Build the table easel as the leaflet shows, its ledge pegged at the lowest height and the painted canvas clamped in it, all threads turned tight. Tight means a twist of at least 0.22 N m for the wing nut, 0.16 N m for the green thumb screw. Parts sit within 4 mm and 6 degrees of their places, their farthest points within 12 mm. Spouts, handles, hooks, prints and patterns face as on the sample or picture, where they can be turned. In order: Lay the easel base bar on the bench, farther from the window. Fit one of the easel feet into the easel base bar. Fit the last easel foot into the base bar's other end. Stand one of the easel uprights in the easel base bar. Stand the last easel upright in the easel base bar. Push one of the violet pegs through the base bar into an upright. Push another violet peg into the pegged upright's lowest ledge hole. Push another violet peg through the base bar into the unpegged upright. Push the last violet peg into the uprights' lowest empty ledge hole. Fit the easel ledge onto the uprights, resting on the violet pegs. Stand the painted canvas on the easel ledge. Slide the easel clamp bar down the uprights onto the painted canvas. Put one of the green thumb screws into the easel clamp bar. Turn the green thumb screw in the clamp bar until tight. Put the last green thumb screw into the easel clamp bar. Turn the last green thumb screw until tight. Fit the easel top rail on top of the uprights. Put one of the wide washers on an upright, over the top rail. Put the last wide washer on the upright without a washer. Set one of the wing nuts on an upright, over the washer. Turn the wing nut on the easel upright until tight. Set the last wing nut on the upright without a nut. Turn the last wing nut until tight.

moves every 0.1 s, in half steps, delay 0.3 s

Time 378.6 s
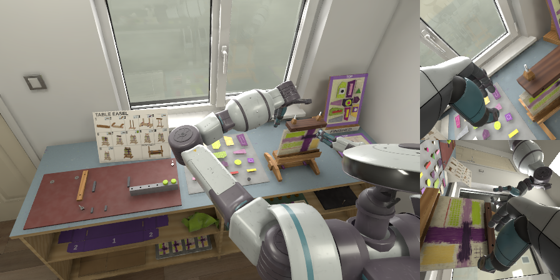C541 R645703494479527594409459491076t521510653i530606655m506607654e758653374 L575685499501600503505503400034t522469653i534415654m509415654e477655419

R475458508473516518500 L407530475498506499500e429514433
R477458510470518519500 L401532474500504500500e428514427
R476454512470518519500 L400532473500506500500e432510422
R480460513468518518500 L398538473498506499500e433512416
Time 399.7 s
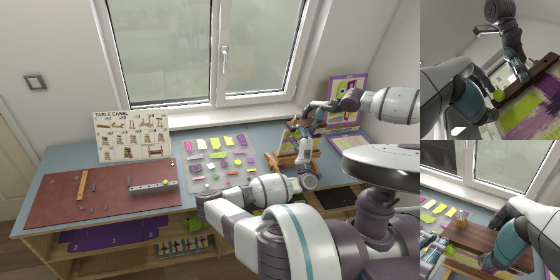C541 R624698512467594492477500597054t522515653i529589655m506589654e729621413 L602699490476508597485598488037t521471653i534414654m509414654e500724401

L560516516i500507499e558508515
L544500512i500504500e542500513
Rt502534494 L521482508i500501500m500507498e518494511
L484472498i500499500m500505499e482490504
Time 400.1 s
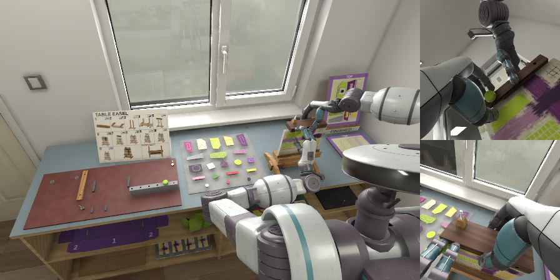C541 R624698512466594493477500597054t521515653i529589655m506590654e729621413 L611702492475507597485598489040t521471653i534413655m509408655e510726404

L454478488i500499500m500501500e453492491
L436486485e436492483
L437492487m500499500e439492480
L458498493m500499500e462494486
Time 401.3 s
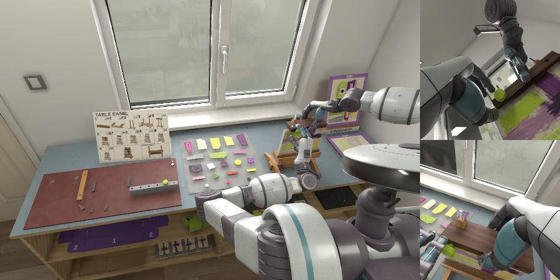C541 R624698512467594492477500597054t521515653i529589655m506589654e728621413 L602698490476508597485598489037t521471653i534414654m509414654e500724401

L560516516i500507499e558508515
L545500510e542502513
L521484506i500501500m500507499e516494510
L482472497i500499500m500505499e481488503
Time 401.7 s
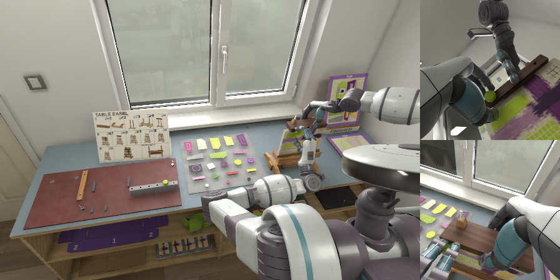C541 R624697512467594493477500597054t521515653i529589655m506590654e729621413 L609702492475507597486598489040t521471653i534411655m509411655e507726403

L451480489m500501500e451490491
L436488485e436492483
L438494485m500499500e439492480
L460512494
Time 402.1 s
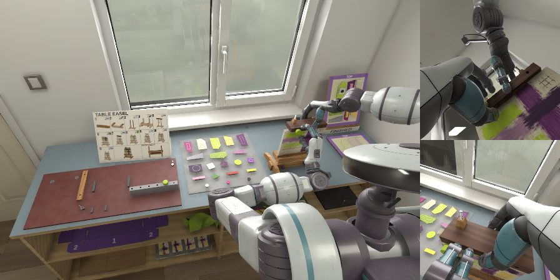C541 R624698512466594492477500597054t521515654i529589655m506589654e728621413 L614699493475508597485598488036t521471653i534415654m509415654e511725405

L492528500
L525524507
L547514510
L562516517i501505500e557506519
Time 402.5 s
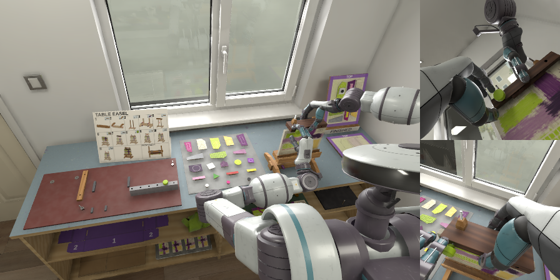C541 R624698512467594492477500597054t521515653i529589655m506589654e728621413 L602699490476508597485598488037t521471653i533414654m509414654e500724401

L560516516i500507499e557504519
L544500512e539498517
L521484508i500501500m500507499
L484472498i500499500m500505499
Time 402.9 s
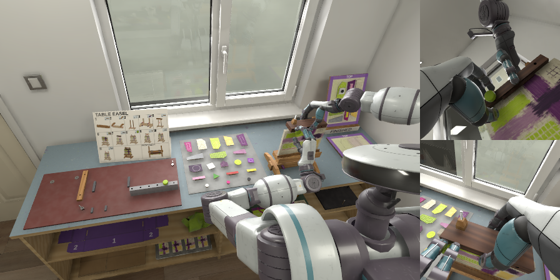C541 R624697512467594493477500597054t521515653i529589655m506590654e728621413 L611702492475507597486598489040t521471653i534413655m509409655e510726404

L452478487m500501500
L434488484i500499500m500499500e434490482
L438496485e438488483
L462512494
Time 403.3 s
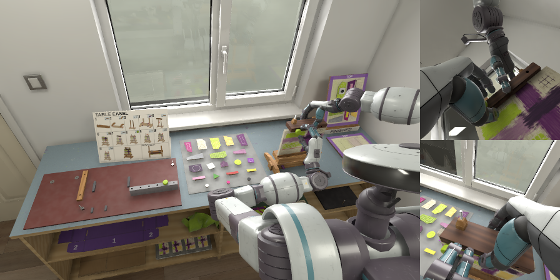C541 R624698512466594492477500597054t521515654i529589655m506589654e728621413 L614699493475508597485598488036t521471653i534415654m509415654e511726405

L492526500
L525524507
L547514510
L562516515i501505500e557508519
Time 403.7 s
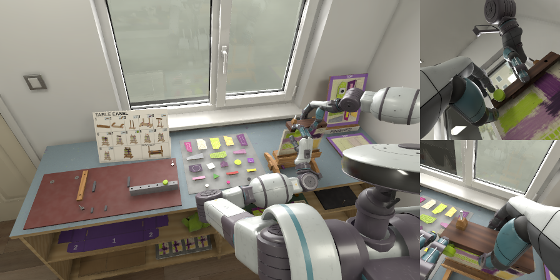C541 R624698512467594492477500597054t521515653i529589655m506589654e728621413 L602699490476508597485598488037t521471653i534414654m509414654e500724401

L560516516i500507499e557504519
L544500512
L521482508i500501500m501507499
L484474498i500499500m500505499
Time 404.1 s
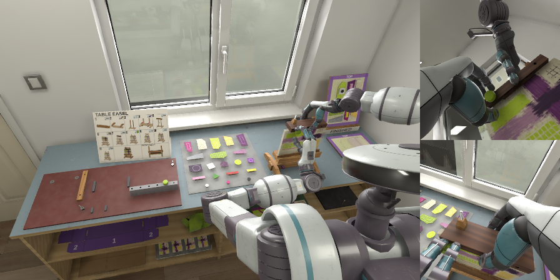C541 R624698512467594493477500597054t521515653i529589655m506590654e728621413 L611702492475507597486598489040t521471653i534413655m508409655e510726404

L451478489m500501500e450488493
L434488484e434488484
L438494485m500499500e439490482
L463514492
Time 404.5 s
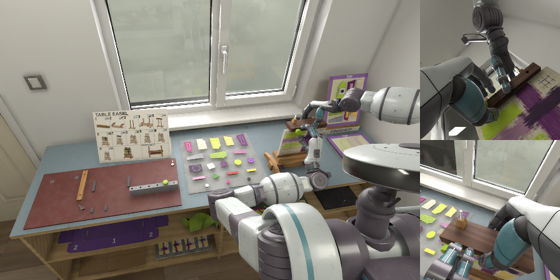C541 R624698512466594492477500597054t521515654i529589655m506589654e728621413 L614699493475508597485598488036t521471653i534415655m509414654e511726404

L488526499
L502522501
L504510501
hold
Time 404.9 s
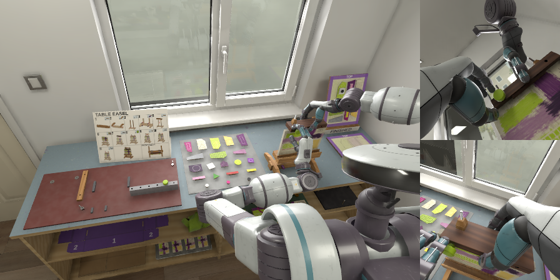C541 R624698512467594492477500597054t521515653i529589655m506589654e728621413 L602699490476508597485598488037t521471653i534414654m509414654e500725400

Li500505500
L505504503
L525506509i500506499
L546510512i500507499e543504518
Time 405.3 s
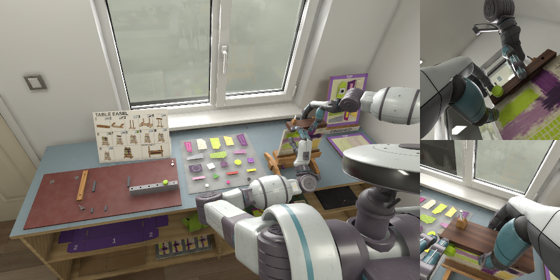C541 R624698512467594492477500597054t521515653i529589655m506590654e728621413 L602701490475507597486598489038t521471653i534410655m509414654e500725400

L562516517e556506521
L562516517i500510499e557506517
L544500512i500506499e540500513
L521482508i500499500m500507499e516494510
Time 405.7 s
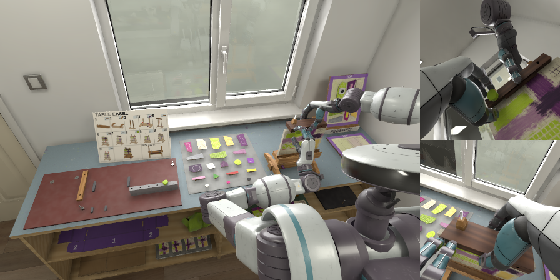C541 R624698512467594493477500597054t521515653i529589655m506590654e728621413 L608701492475507597486598489039t521471653i534410655m509414654e504726402

L482474497i500496500e481490503
L454480488m500501500e453490491
L436488485m500499500e436490483
L437494487
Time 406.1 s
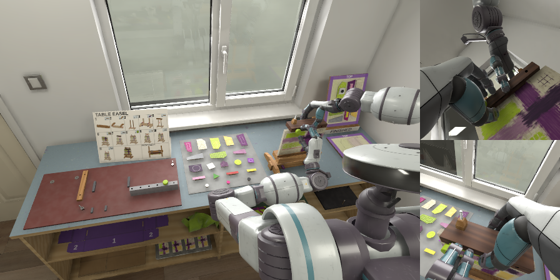C541 R624698512466594492477500597054t521515653i529589655m506589654e729621413 L615700494475508597485598489035t521471653i534417654m509414654e513726405

L460512494
L492526500
L526524505
L547516510i500501500e546506514
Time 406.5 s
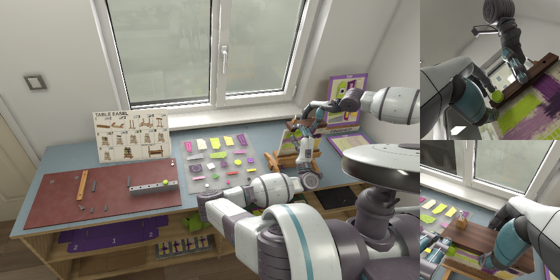C541 R624698512467594492477500597054t521515653i529589655m506589654e729621413 L603698491476508597485598488037t521471653i534414654m509414654e501724402

L562516517e557504519
L560516516i500507499e557506517
L544502512e540502515
L521484508i500501500m500507499
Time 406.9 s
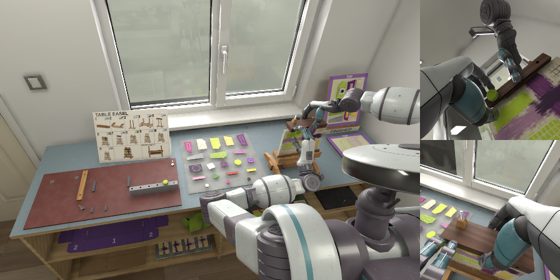C541 R624697512467594493477500597054t521515653i529589655m506590654e728621413 L609702492475507597486598489039t521471653i534411655m509411655e507726403

L484472498i500499500m500506499
L452478487m500501500
L434488484e434490482
L438494485e438488483
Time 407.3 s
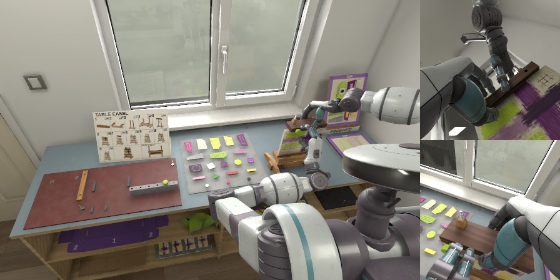C541 R624698512466594492477500597054t521515654i529589655m506589654e728621413 L614699494475508597485598488036t521471653i534415654m509415654e511726405

L463512492
L492526500
L525524507
L546514512e546508514
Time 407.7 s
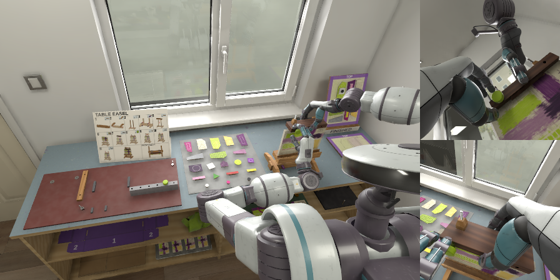C541 R624698512467594492477500597054t521515653i529589655m506589654e728621413 L602699491476508597485598488037t521471653i534414654m509414655e500724401

L562516517i501504500e557506519
L560516516i500507500e557506517
L544502512
L521484508i500501500m501507499
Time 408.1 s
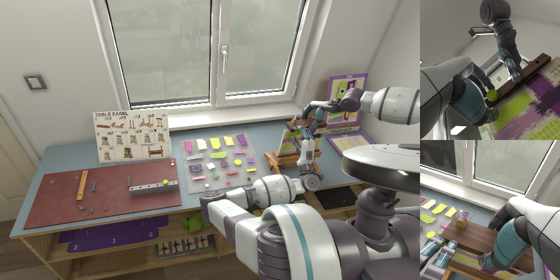C541 R624698512467594492477500597054t521515653i529589655m506590654e728621413 L608701492475507597486598489039t521471653i534409655m509414655e504726402

L485472496i500499500m500505499
L457478489m500501500e455488492
L461490492m500499500
L482494497
